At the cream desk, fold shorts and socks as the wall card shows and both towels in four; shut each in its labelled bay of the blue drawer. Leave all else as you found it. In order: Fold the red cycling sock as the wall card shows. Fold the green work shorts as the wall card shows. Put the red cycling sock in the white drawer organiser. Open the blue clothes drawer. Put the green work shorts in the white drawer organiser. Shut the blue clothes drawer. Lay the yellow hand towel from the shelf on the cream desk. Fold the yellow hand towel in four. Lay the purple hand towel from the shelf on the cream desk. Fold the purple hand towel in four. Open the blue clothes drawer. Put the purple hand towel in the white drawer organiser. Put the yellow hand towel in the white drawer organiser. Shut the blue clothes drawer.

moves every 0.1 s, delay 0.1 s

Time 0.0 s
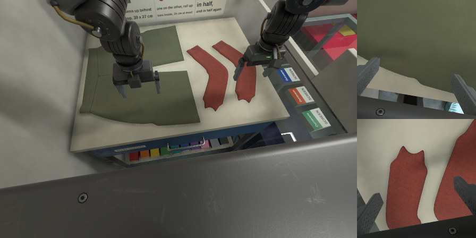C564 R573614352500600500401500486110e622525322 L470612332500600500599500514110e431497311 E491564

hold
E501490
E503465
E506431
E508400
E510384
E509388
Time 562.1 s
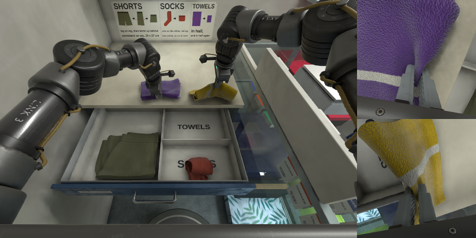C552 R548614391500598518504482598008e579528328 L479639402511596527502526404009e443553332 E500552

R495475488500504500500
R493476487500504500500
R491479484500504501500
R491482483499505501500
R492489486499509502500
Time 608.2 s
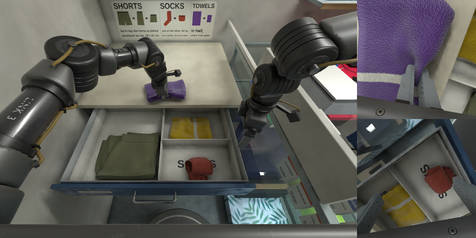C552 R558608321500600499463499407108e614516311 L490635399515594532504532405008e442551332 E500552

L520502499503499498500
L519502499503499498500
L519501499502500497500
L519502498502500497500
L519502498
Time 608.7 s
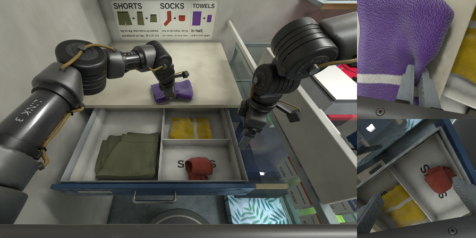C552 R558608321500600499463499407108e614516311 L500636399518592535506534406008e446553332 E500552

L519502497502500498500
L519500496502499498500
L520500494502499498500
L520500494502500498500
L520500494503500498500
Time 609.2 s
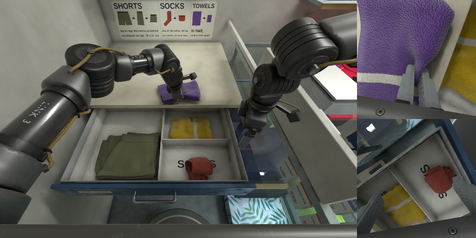C552 R558608321500600499463499407108e614516311 L510637396521590538507537407008e451554331 E500552

L520500493503499498500e508499499
L520500493502499498500
L519499493502500498500
L519500493502500498500
L513500496
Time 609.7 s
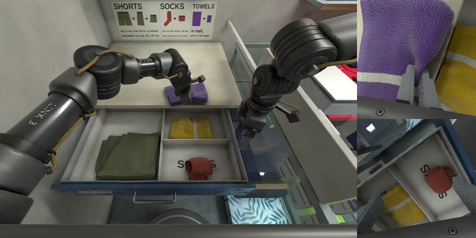C552 R558609321500600499463499407108e614516311 L520637392524588541509540409008e455555331 E500552

hold
hold
hold
L500500495501501501500
L500500490502501503500
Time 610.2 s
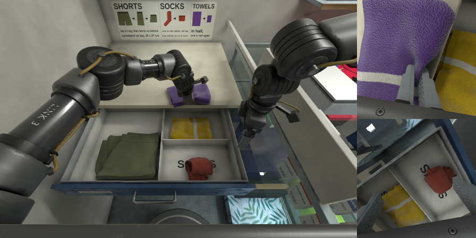C552 R558609321500600499463499407108e614516311 L520637392524588541509540409008e456555330 E500552

L501499487503502504500
L501499486503502504500
L501499486503502504500
L501500487502502505500
L501501487502503505500
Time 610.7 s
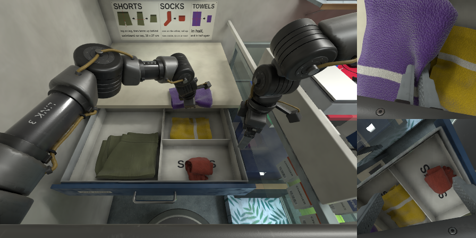C552 R558609321500600499463499407108e614516311 L521637385519588544503544410008e456553331 E500552

L501502487502503504500
L501503487502502503500
L501505487
L501507488500500502500
L501508489
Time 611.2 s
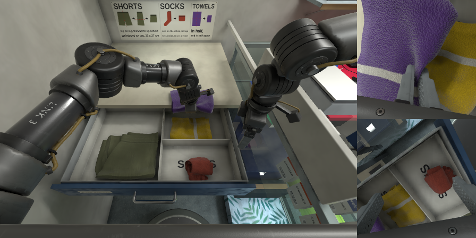C552 R558609321500600499463499407108e614516311 L521639379516588545499546411008e457554330 E500552

L500509490500500502500
L499510489e503503499
L499510490e503503499
L499510491501500501500
L500511491500500502500
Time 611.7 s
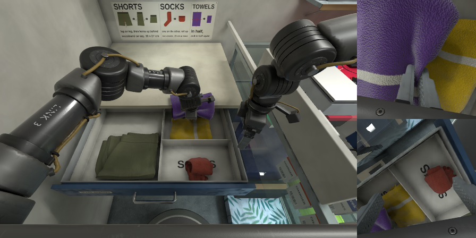C552 R558609321500600499463499407108e614516311 L521644374514588545498546411008e458556330 E500552

L500510491500500502500
L499510491
L499510491501500501500
L499510491501500502500
L500510491
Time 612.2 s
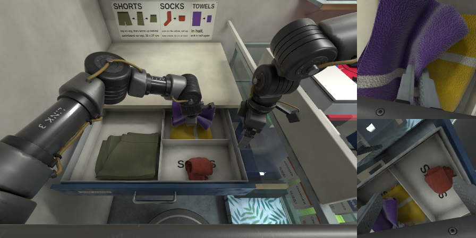C552 R558609321500600499463499407108e614516311 L521650369511588545497546411008e459559329 E500552

hold
hold
L500500500
hold
hold
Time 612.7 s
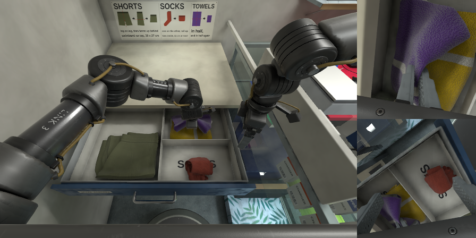C552 R558609321500600499463499407108e614516311 L521651368510588545497546411008e460560329 E500552

L500499500
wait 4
L500500499
L500503496499500501500
L500507492498499501500
L500509490497499501500
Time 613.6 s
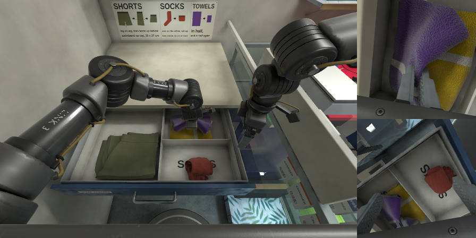C552 R558609321500600499463499407108e614516311 L521652367510589544497545411008e460561329 E500552

L500509490497500500500
L499509490496500500500
L499509490496499500500
L500509490497499501500
L500509490497499501500
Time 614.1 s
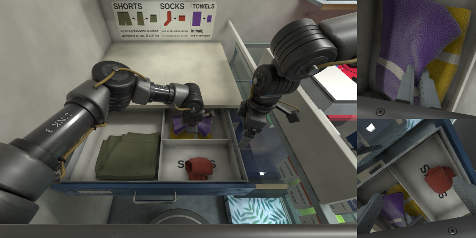C552 R558609321500600499463499407108e614516311 L521657362509592539499539408008e461564328 E500552

L500509492495500501500
L499508493493500500500
L500507494493499500500
L499507495493499500500
L500507495493499500500
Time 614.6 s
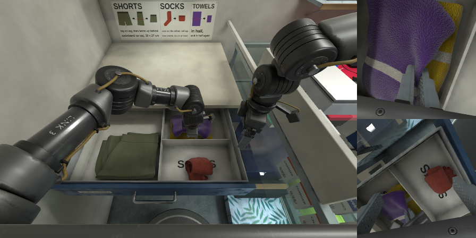C552 R558609321500600499463499407108e614516311 L520661359507595531499531405008e462567328 E500552

L500507495493499500500
L501507494493499500500
L500506494493500500500
L500504496
hold
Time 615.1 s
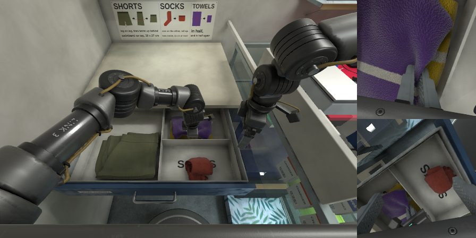C552 R558609321500600499463499407108e614516311 L520664356507598521500521402008e463569327 E500552

hold
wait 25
L500500500499500500520
L500499499498500500500
L499499498496500501500
L499499498495500501500
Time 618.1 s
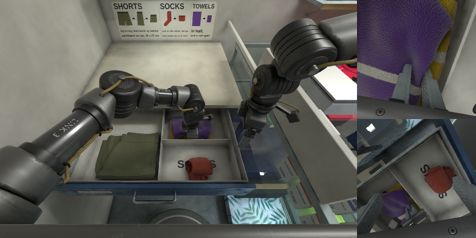C552 R558609321500600499463499407108e614516311 L520664356507598520500520402028e463569327 E500552

L500499499494500500500
L500499499494500500500
L500497498495500500500
L499490495496500500500e499490502
L499481494
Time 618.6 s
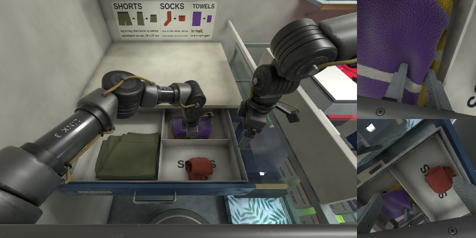C552 R558609321500600499463499407108e614516311 L520663355506599511500511401028e465568327 E500552

L499476496498500500500
L499474499
L498474501498500500500
L496474501
L488473495498501501500
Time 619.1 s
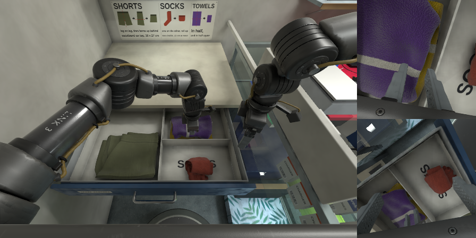C552 R558608321500600499463499407108e614516311 L520651354507600507500507400028e462559329 E500552

L478472489e476473508
L469478484499500502500e469473508
L463487480e463482506
L461496478498500502500e463493504
L460499479e461495503
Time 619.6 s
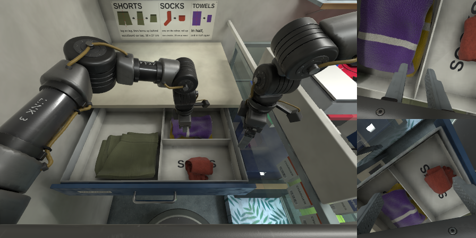C552 R558608321500600499463499407108e614516311 L506640348504600506499506400028e446549332 E500552

L461503478499500502500
L461503479499500502500
L461503479499500502500e467496499
L460502479499500502500e469488498
L461500478499500502500e470487497
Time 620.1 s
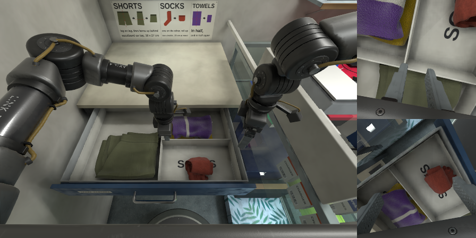C552 R558609321500600499463499407108e614516311 L485642336501600505499505400028e429547332 E500552

L464499480498500502500e471492496
L476500486
hold
hold
hold
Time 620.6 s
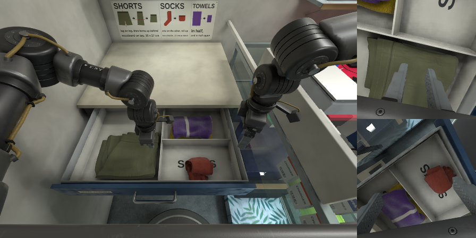C552 R558608321500600499463499407108e614516311 L475641331500600503499503400028e421545331 E500552

hold
hold
hold
R500496500e500497500 L500496500e500496500
R500490500e500490500 L500490500e500490500
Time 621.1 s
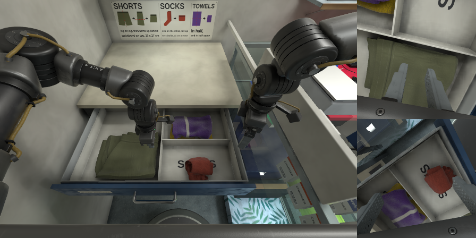C552 R558609321500600499463499407108e614516311 L475641331500600503499503400028e421545331 E500552

R500482500e500482500 L500482500e500482500
R499475499e500476499 L500475500e500476500
R499471499e500474498 L500471500e499473500
R500474499e500476499 L500474500e499476500
R500476500e500476500 L500476500e500476500
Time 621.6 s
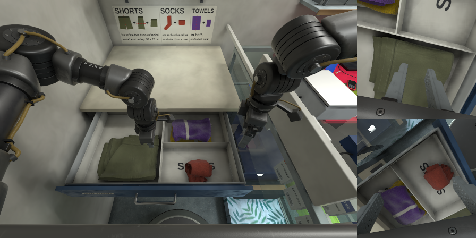C552 R558607321500600499463499407108e614514310 L475639331500600503499503400028e421542331 E500552

R500477501e500477501 L500478500e500477500
R500476501e500476500 L500477500e500476500
R500477500e500477500 L500477499e500477500
R500477499e500477500 L500477499e500477500
R500477499e500477500 L500476500e500477500
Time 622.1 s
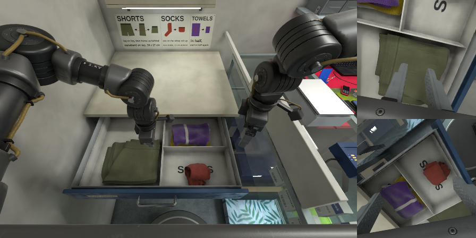C552 R558607321500600499463499407108e614514310 L475640331500600503499503400028e421543331 E500552

R500478500e500478500 L500478500e500478500
R500481500e499480501 L500481500e500480500
R500488500e499486503 L499489500e501487501
hold
R500500500 L500500500
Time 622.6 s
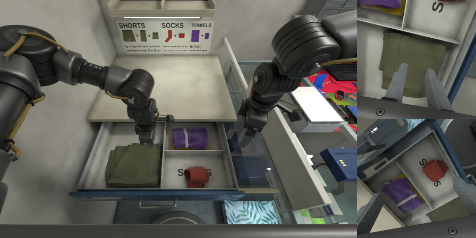C552 R558609321500600499463499407108e614516311 L475642331499600503499503400028e421545331 E500552

hold
hold
hold
L499505488500500500497
L498510476
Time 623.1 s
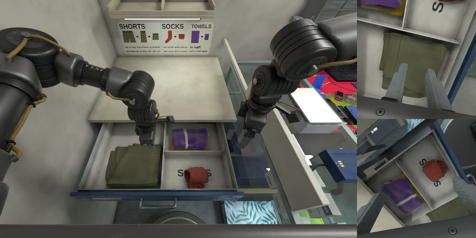C552 R558609321500600499463499407108e614516311 L475642330500600503499503400028e421546331 E500552

L497514469
L497514469499500500500
L498514469
L498514469499500500500
L498514470499500500500
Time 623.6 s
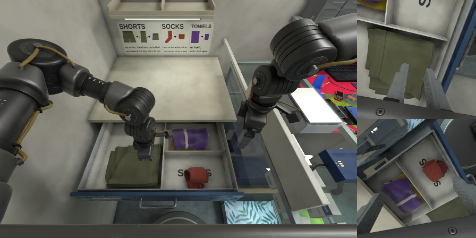C552 R558609321500600499463499407108e614516311 L474649316500600502499502400025e423554331 E500552

L498515470
L498516471499500499500e509516500
L498517470
L498517471499500500500
L499517470
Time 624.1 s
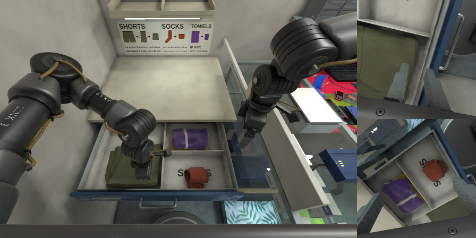C552 R558608321500600499463499407108e614516311 L472656301500600501499501400025e428562331 E500552

L499517470499500500500
L499517471
L499518472499500500500
L499519473
L499523475
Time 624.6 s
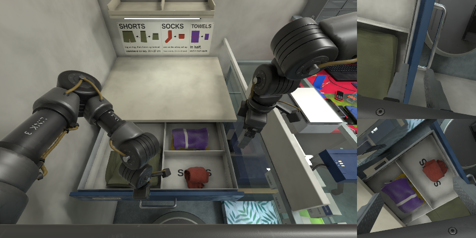C552 R558608321500600499463499407108e614516311 L472666285500600499499499400025e435575329 E500552

L500525479
L500523485501500500500
L500519491503500500500
L500518495505500500500
L500518497505500500500
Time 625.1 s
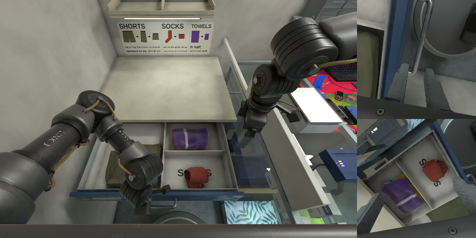C552 R558608321500600499463499407108e614516311 L472677279500600503499503400025e440588325 E500552

L500519497505500500500
L500519498505500500500
L501519498505500500500
L500517498505500500500e508514492
L500511498e507509495
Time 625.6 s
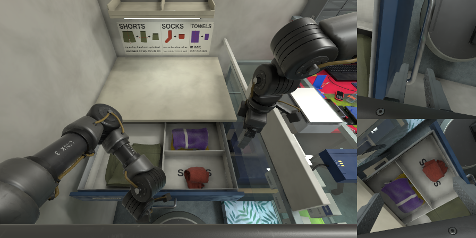C552 R558608321500600499463499407108e614516311 L472687277500599511499511401025e443597320 E500552

Le503503498
hold
L500500500
hold
hold
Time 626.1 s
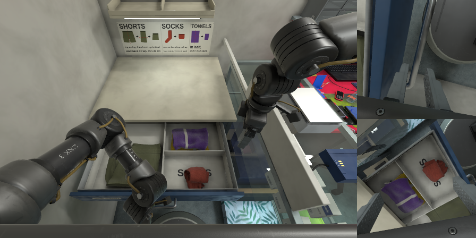C552 R558608321500600499463499407108e614516311 L472688277500599512499512401025e444598320 E500552

L500501500
L500503501501500500500
L500505501
L500506501501501500500
L500506501501501500500
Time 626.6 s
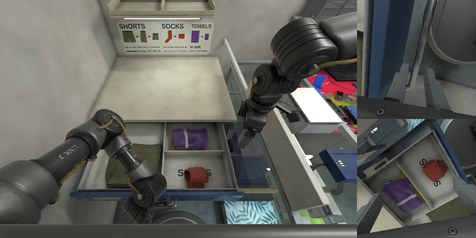C552 R558608321500600499463499407108e614516311 L472689278500599513499513401025e443599319 E500552

L500506501502500500500
L500506501
L500506501
L500506501501500500500
L500506501
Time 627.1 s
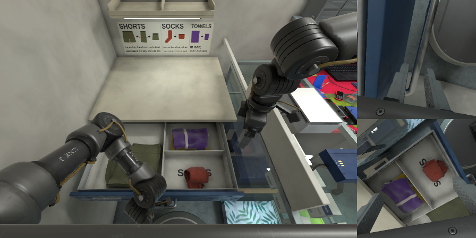C552 R558608321500600499463499407108e614516311 L472693278500599515499515401025e442602318 E500552

L500506501501500500500
L500506501501500500500
L500506501
L500506501501500500500
L500506501502500500500
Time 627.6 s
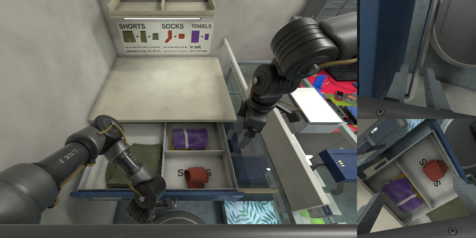C552 R558608321500600499463499407108e614516311 L472695279500599517499517401025e441603317 E500552

L500506501e493508495
L500506501e489508494
L499506501501500500500e489508495
L500505501e493506496
hold
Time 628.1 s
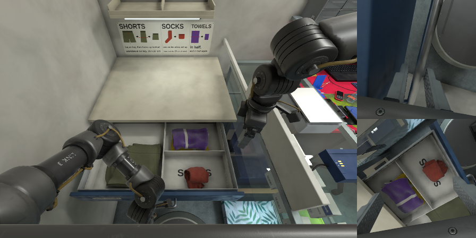C552 R558609321500600499463499407108e614516311 L472699279500598519498519402025e438607314 E500552

hold
hold
hold
L500500500500500500475
hold
hold
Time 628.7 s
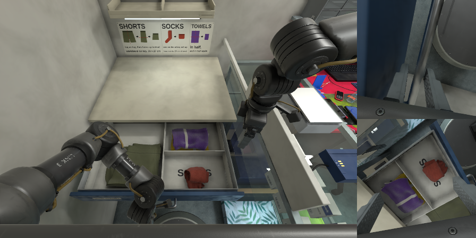C552 R558608321500600499463499407108e614516311 L472699280500598519498519402016e437607314 E500552

hold
L500500500
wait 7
L500500502
L500500509
L500500516501501500500
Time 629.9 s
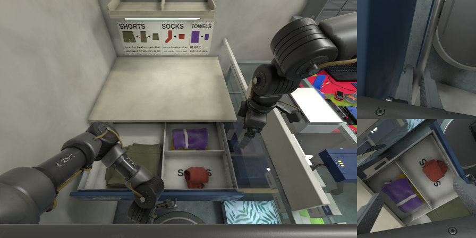C552 R558608321500600499463499407108e614516311 L472699280500598519499519402012e436607314 E500552

L500500524
L500500527
L500500528
L500500526
L500500526502501500500
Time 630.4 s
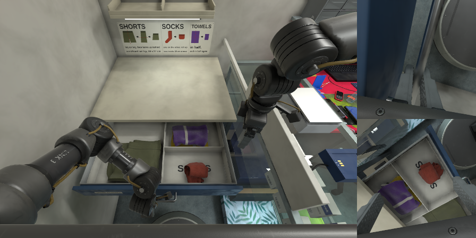C552 R558608321500600499463499407108e614516311 L472699288500598518499518402012e432603317 E500552

L500500526
L500500527
L500500527
L500500527503501500500
L500500526
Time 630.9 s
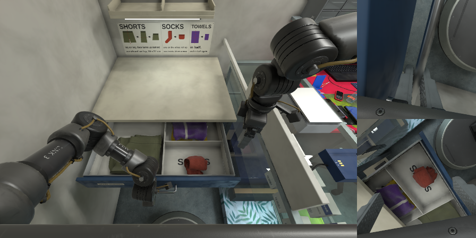C552 R558608321500600499463500407108e614516312 L472699297500598519499519402012e428599319 E500552

L501500527
L501500527
L501500526503501499500
L501500525
L501500525503501499500
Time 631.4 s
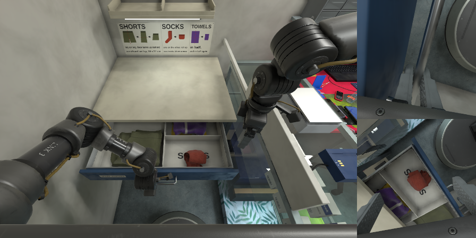C552 R558608321500600499463500407108e614516312 L472699307500598520499520402012e426596321 E500552

L501499526503501500500
L501499526504501500500
L501499526
L501499526
L501499525503501500500
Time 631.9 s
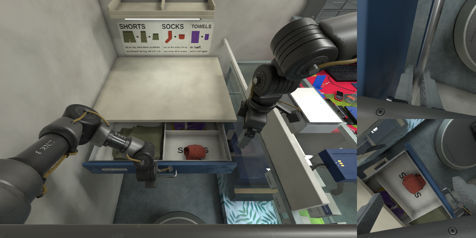C552 R558608321500600499463500407108e614516312 L472699317500597522499522403012e425594322 E500552

L501499525504501500500
L501499525
L501499526504501499500
L501500526
L501500526
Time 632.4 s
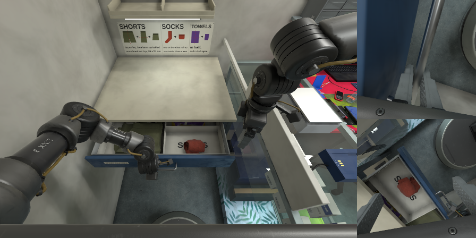C552 R558608321500600499463500407108e614516312 L472699326500597525499525403012e424592323 E500552

L501499526503501500500
L501499525505501500500
L502499525506501500500
L502499525506501499500
L502499526506501499500
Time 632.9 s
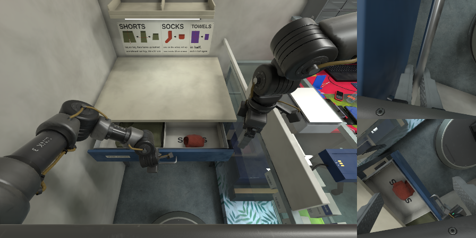C552 R558608321500600499463500407108e614516312 L472699335500595530499530405012e425591323 E500552

L502499526506501499500
L502499526506501500500
L502499526506501500500
L502499526506501500500
L502499526506501499500
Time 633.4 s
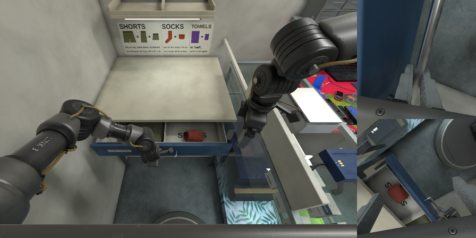C552 R558608321500600499463500407108e614516312 L473699343500593536499536407012e425591323 E500552

L502499525506501499500
L502499525505501499500
L502499525505501500500
L502499526506501500500
L502499525506501500500
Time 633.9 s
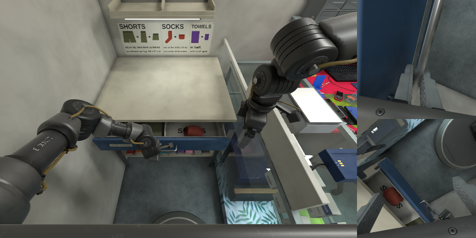C552 R558608321500600499463500407108e614516312 L473699352500591542499542409012e426591323 E500552

L502499525507501499500
L503499525508501499500
L503499526509501500500
L503499526509501500500
L503499525509501500500
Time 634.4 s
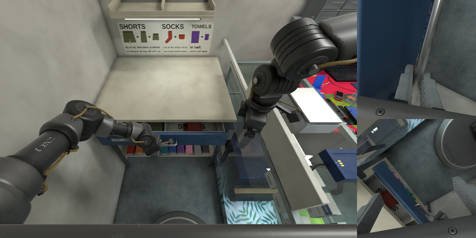C552 R558608321500600499463500407108e614516312 L473699362500586551500551414012e428592323 E500552

L503499524509502500500
L503499525508502500500
L503499525508502500500
L503499525508501500500
L503499522508501500500
